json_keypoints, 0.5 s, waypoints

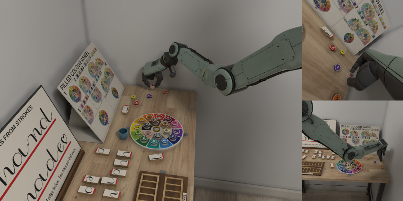R 790 -158 56, 17 -25 -96, 83 55 0, 9, tips 19 36 148, 21 76 150, 8 53 85, -13 49 76. Base. Camera -24 707 815, 56 -59 -59, -72 -70 2
{"arm": {"points": [770.3, -128.9, 170.3, 778.2, -166.3, 55.7, 802.2, -150.4, 55.8], "thumb": [19.3, 36.3, 148.1], "index": [21.0, 75.7, 149.8], "middle": [7.9, 52.8, 85.3], "ring": [-13.4, 48.6, 75.6]}, "base": [0.0, 0.0, 0.000]}

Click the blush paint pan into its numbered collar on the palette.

{"arm": {"points": [718.4, -59.4, 201.8, 723.5, -95.9, 87.2, 741.8, -87.7, 87.2], "thumb": [20.6, 47.7, 145.5], "index": [22.6, 64.8, 147.0], "middle": [8.0, 52.9, 78.6], "ring": [-13.4, 49.6, 70.6]}}
